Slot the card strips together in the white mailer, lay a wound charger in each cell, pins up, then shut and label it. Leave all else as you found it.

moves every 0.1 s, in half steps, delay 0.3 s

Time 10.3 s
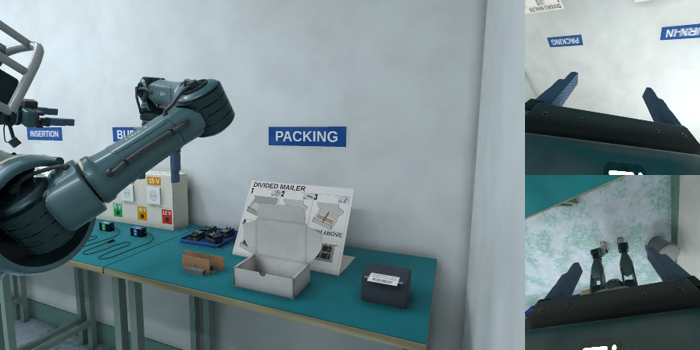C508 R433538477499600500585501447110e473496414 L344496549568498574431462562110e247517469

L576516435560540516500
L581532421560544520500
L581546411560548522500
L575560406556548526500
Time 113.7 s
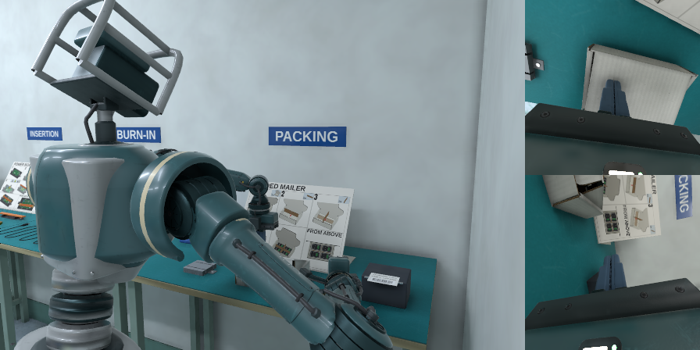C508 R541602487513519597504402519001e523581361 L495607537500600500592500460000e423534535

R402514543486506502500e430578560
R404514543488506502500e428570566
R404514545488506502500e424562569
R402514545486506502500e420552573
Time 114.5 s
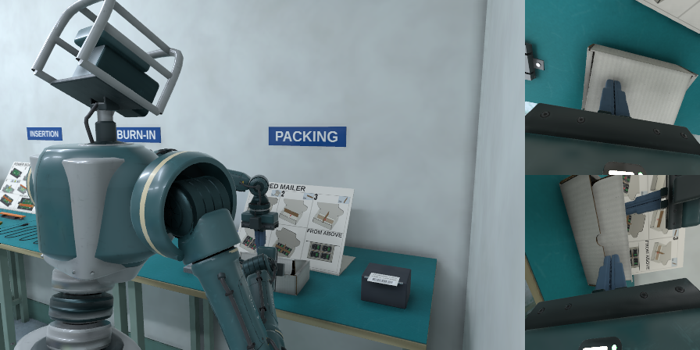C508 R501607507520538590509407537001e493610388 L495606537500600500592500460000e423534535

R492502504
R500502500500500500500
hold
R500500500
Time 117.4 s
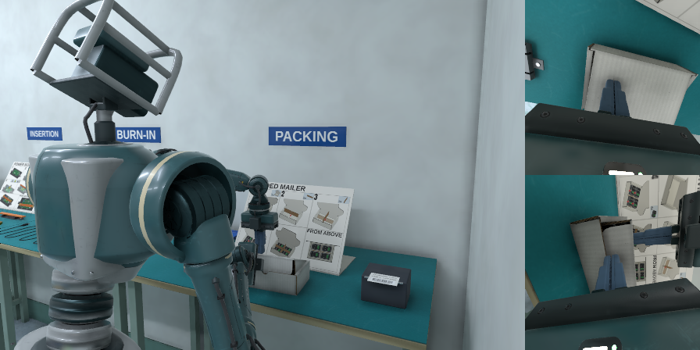C508 R493609515521542588510409541001e488612397 L495606537500600500592500460000e423534535

R502496502
R500496500 L498502496
R500496498
R498498496
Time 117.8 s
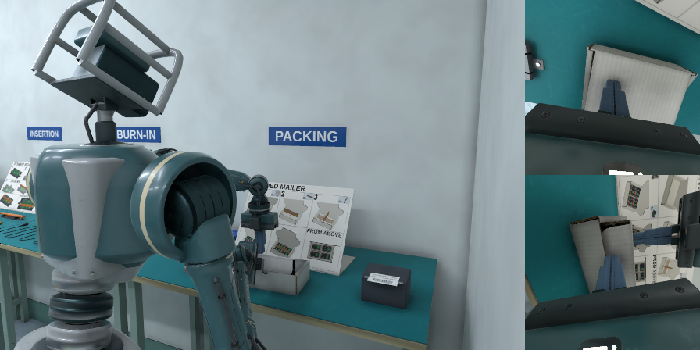C508 R493609515521543588510410541000e488612397 L495606537500600500592500460000e422534535

R498498492
R496498490
hold
hold
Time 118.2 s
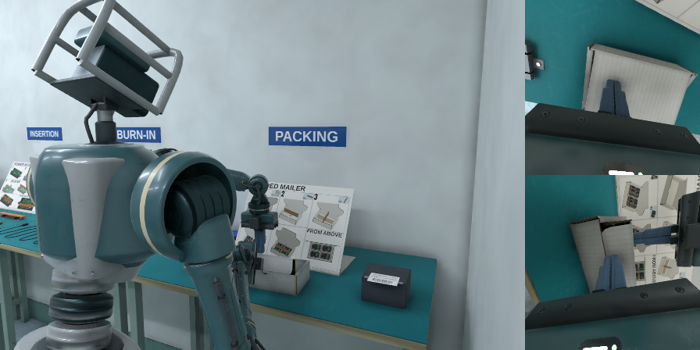C508 R493608514521542588510409541001e488612396 L495606537500600500592500460000e422534535

hold
L498506496
L498510496
L498512494
L498514494
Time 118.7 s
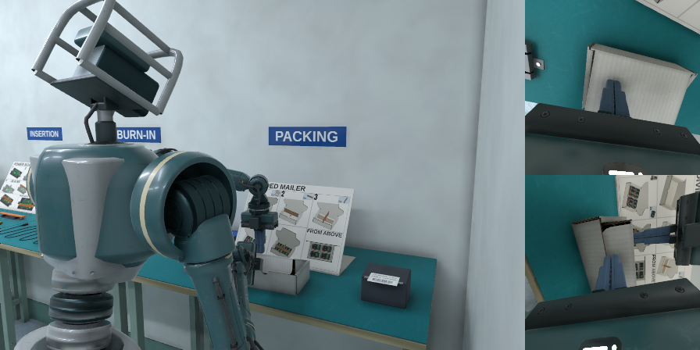C508 R492608513521542588510409541001e488612395 L495606537500600500592500460000e422534535

L500512494
L500512494
hold
L500508496
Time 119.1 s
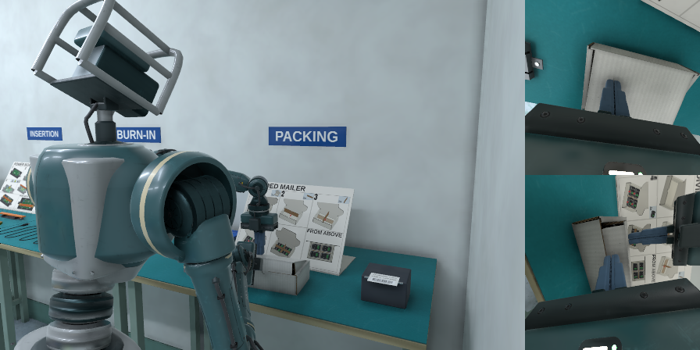C508 R492608513521542588510409541001e488612395 L495608536500600500592500460000e422534535

hold
hold
R506494484 L500510496
R518488466500500500521 L500514496
R546486456504500498500 L500516494
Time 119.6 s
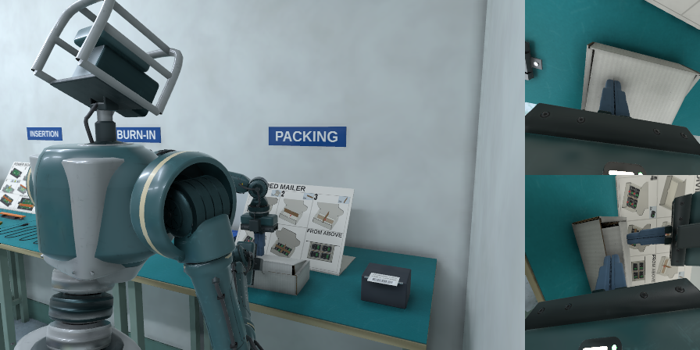C508 R492608513521542588510409541001e488612395 L495608536500600500592500460000e423535535

R574488456510500498500 L500522494
R594488459514502498500 L500526494
R600488459514502498500 L500530494
R600488461514500496500e552458434 L500534494
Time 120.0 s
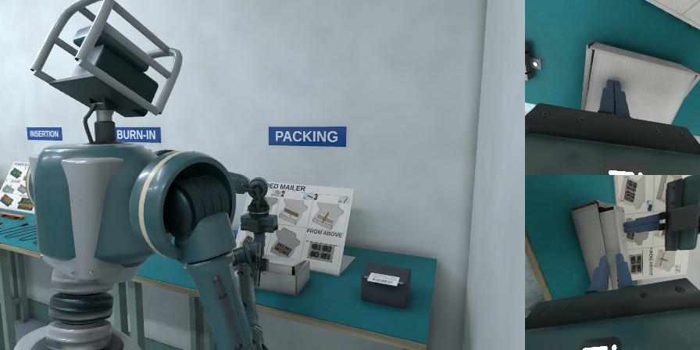C508 R501606505522539589509408538022e495609385 L495608536500600500592500460000e423535535

R602490461514500496500e548452436 L500538494
R606490461514502496500
R604492461514502498500
R604492461514502498500
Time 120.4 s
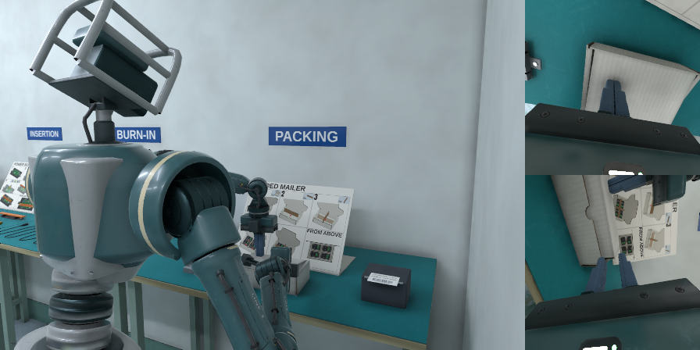C508 R521603495523529593507404528022e506600371 L495609536500600500592500460000e423535535

R602490461512502496500
R604490461514502496500
R604490459514502498500 L500538494
R602490459514502498500
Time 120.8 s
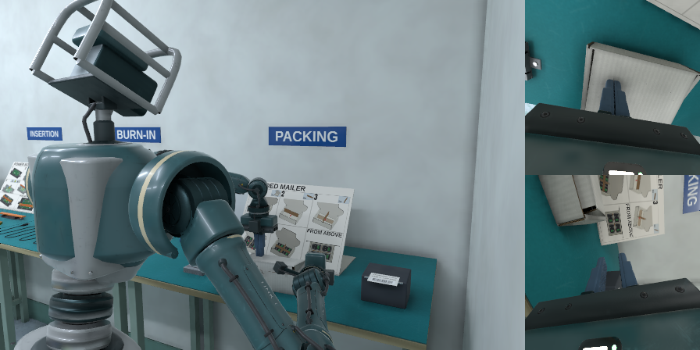C508 R542600486525519595505402518022e515588360 L495609536500600500592500460000e423535535

R602490461514500496500
R602492461514500496500
R598492463512502496500
R576494472508502498500
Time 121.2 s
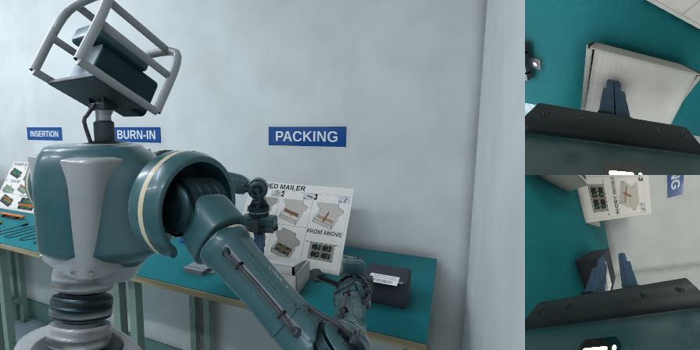C508 R563598476526508596502400508022e522578356 L495609536500600500592500460000e423535535

R554496480506502498500
R530500490504500500500
hold
hold
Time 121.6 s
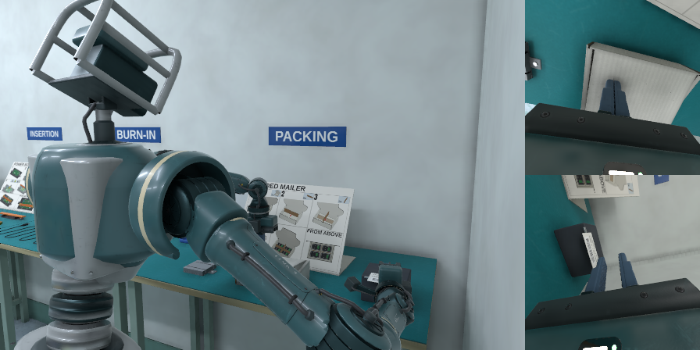C508 R579595469527500596500400500022e526573357 L495609536500600500592500460000e423535535

hold
hold
R504504504
R504506506
R504508506
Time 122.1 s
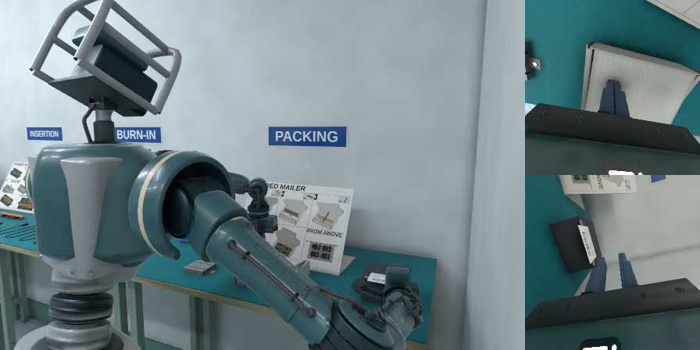C508 R580595469526500596500400500022e526572357 L495609536500600500592500460000e423535535

R504506506
hold
hold
hold
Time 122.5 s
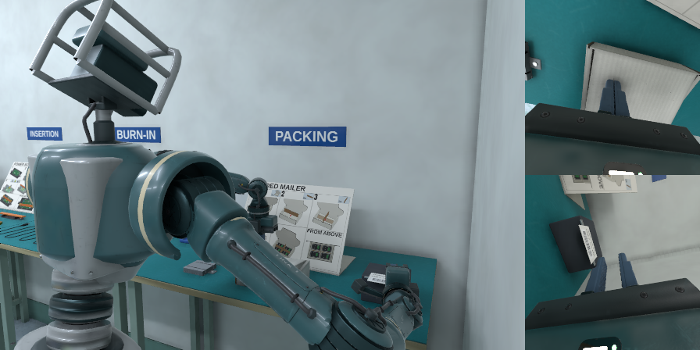C508 R580596469526500596500400500022e526573357 L495611535499600500592500460000e423536535

R502504500 L500510496
R502518504 L504498494498502500500
R502532508 L508478488
R502548512 L514444482
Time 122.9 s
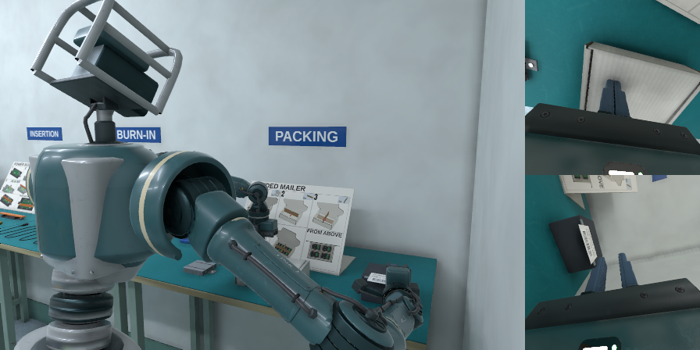C508 R580596470526500596500400500022e526573357 L495612535500600501592500460000e423537535

R504552514 L516422480
R506544520 L516430484
R506526524 L512452488
R506512526 L506478494
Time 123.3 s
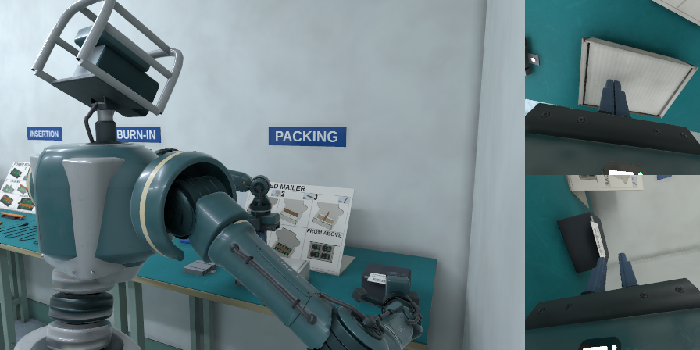C508 R581605472526500596500400500022e525578362 L497602532500600500591500459000e424532534

R508504528 L500494498
R508500526
R506500524
R502500514
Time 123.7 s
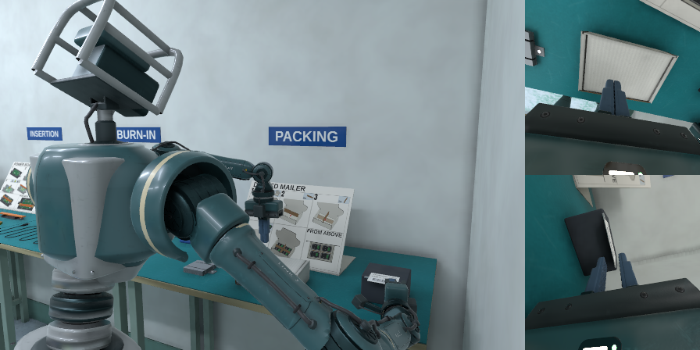C508 R582608477526500596500400500022e526582368 L498595531500600500591500459000e425529533

hold
hold
R500502500500502500495
hold
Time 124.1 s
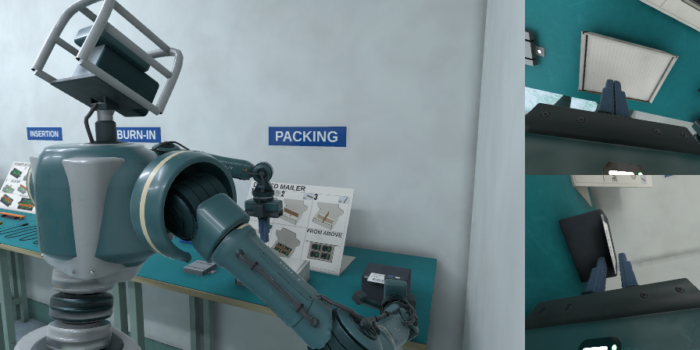C508 R583608480526500596500400500022e527582371 L498595531500600500591500459000e425528533

R500500500500500500495 L500500500
R500500498500500500495
R500500500500500500495
R500500500500500500497
R500500500500500500497
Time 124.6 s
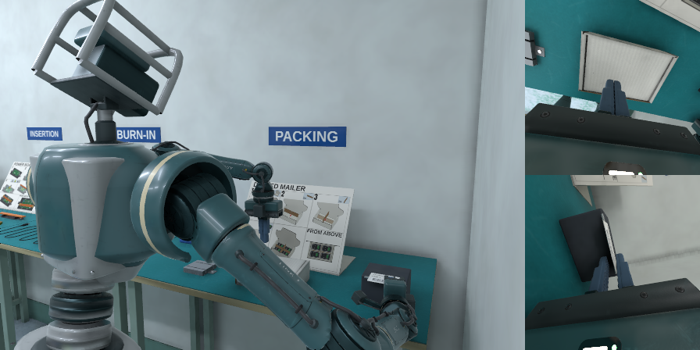C508 R583608480527500596500400500012e527582371 L498596531500600500591500459000e425529533

Re506492500
R500502500500500500497
hold
hold
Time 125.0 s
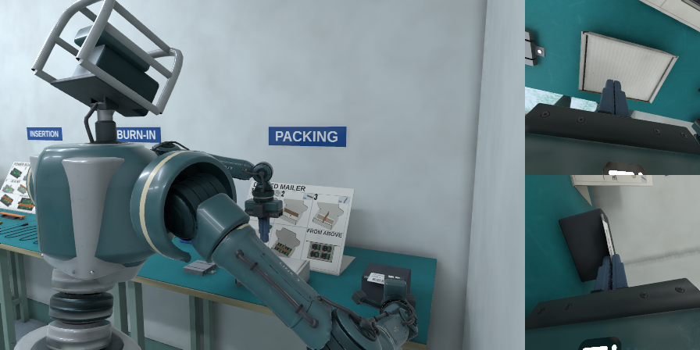C508 R583608480527500596500400500001e527582371 L498595531500600500591500459000e425528533

R500496500498500500500
R500490498
R500482498
R498470500
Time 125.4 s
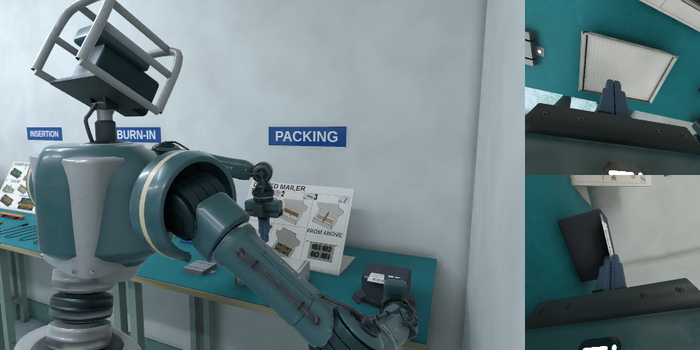C508 R583608480527499596500400499000e528581370 L498595531500600500591500459000e425528533

R494452502
R484438506
R454448520504498494500
R424464536502496492500
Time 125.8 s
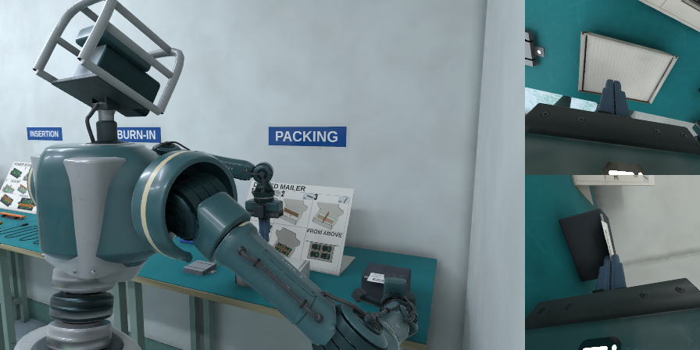C508 R583607481528503596501400503000e528579369 L499596531499600499591500459000e425528533

R402482549500494492500
R402502553496496492500
R404504553496496492500
R402500551496496492500
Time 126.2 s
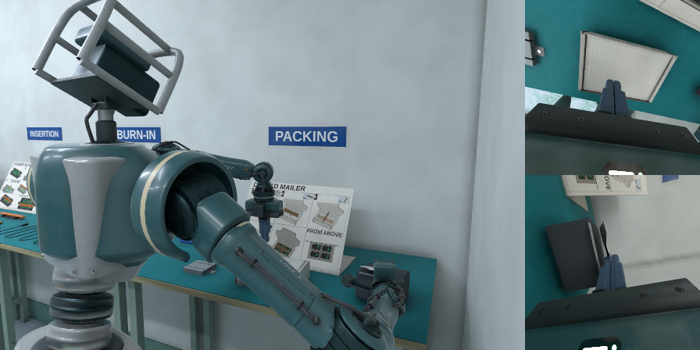C508 R573599486527503596497400504000e525582368 L498595531500600500591500459000e425528533

R402500551494496492500
R404502549494498492500
R404502551494498492500
R404502551494498494500
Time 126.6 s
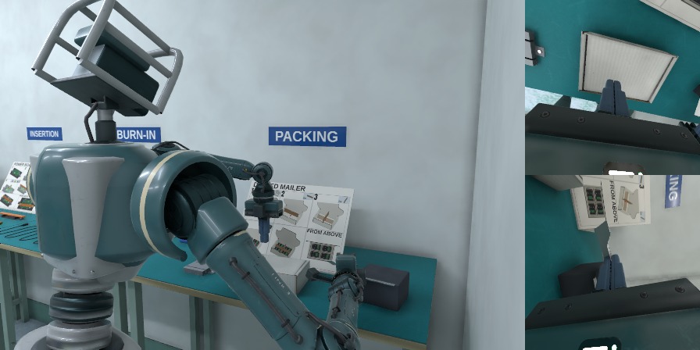C508 R553599497525505597491401507000e517593373 L498595531500600500591500459000e425528533

R404500551494498494500
R402502551494498492500
R404502549494498492500
R408502547494496492500e446532552
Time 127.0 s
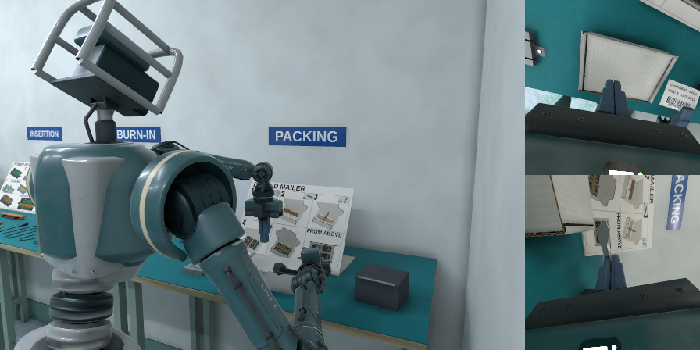C508 R533600508524508597486402512000e508603383 L498595531500600500591500459000e425528533

R428502538494496494500
R450502526496498496500
R474500512
hold
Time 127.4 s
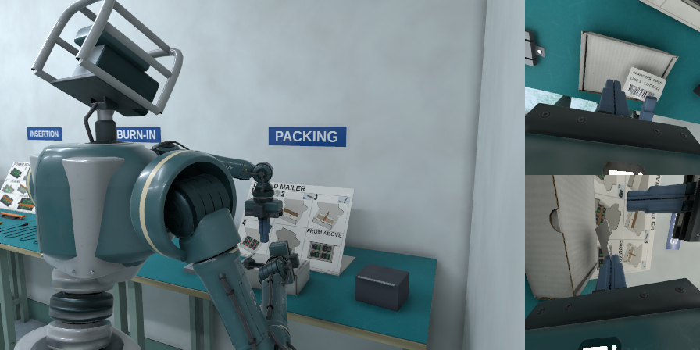C508 R513600519523511597480403516000e497609393 L498596531500600500591500459000e425529533

R500502500
hold
L500502500
R500506500500498500500 L500514502
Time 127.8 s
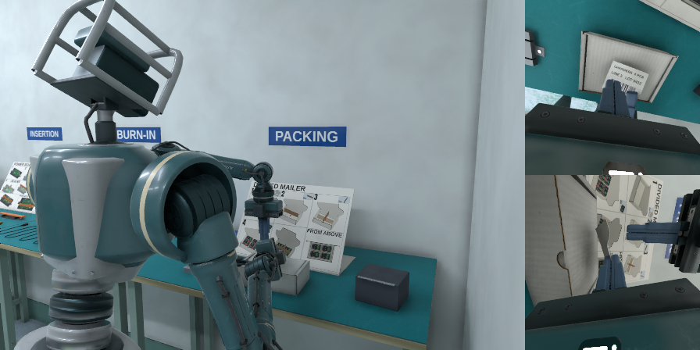C508 R509600521523512597479404517000e495610395 L498595531500600500591500459000e425529533

R500516500498496502500 L502528504
R500524500498494502500 L502542504
R500526500498492502500 L502548504
R500524498498492500500 L502550504
